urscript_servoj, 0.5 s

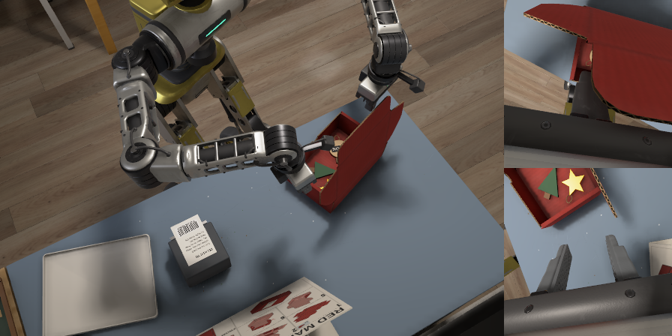R joints 100 40 -83 83 102 -91 -25, 521 -171 221, 10 23 -97, 94 -34 2, 44. L joints 114 19 -108 67 116 -91 43, 526 109 212, -3 -1 -100, -3 -100 1, 0. Torso joints 348. Base. Camera 792 -608 1235, -33 34 -88, 76 65 -4
servoj([1.7509, 0.6992, -1.4486, 1.4436, 1.7778, -1.5840, -0.4428]) # right
rq_move(152) # right
servoj([1.9833, 0.3271, -1.8882, 1.1697, 2.0244, -1.5864, 0.7540]) # left
rq_move(255) # left
set_torso([0.348])
set_base([0.000, 0.000, 0.0000])

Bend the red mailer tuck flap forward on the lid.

servoj([1.7689, 0.4566, -1.4235, 0.9977, 1.7930, -1.6852, -0.9273]) # right
servoj([2.0138, 0.4950, -1.9577, 1.6432, 1.8121, -1.3118, 1.0408]) # left
set_base([0.000, 0.000, 0.0003])
